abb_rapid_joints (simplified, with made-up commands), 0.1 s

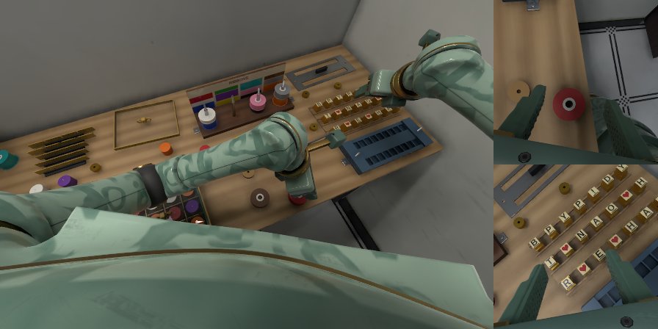R joints 58 52 -56 109 70 -90 -104, 563 -273 176, 57 1 -82, 1 -100 0, 65. L joints 37 3 -64 116 73 -114 -142, 309 -117 126, 8 -49 -87, -98 -18 1, 65. Torso joints 354. Base. Camera 121 8 568, 43 6 -90, 14 -99 0
T_ROB_R: MoveAbsJ [57.8,51.8,-56.4,109.0,69.7,-89.9,-103.9], v10, fine, tool0;
T_ROB_R: g_MoveTo 64.7;
T_ROB_L: MoveAbsJ [37.2,3.2,-63.6,115.8,72.5,-113.7,-141.9], v10, fine, tool0;
T_ROB_L: g_MoveTo 65.0;
Set_torso [353.6];
Set_base [0.0,0.0,0.0];

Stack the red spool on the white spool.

T_ROB_R: MoveAbsJ [57.8,51.7,-56.4,108.9,69.7,-89.9,-103.9], v10, fine, tool0;
T_ROB_L: MoveAbsJ [33.1,4.6,-64.3,112.3,65.4,-106.2,-149.5], v300, fine, tool0;
T_ROB_L: g_MoveTo 72.0;
Set_base [0.0,-0.2,0.0];
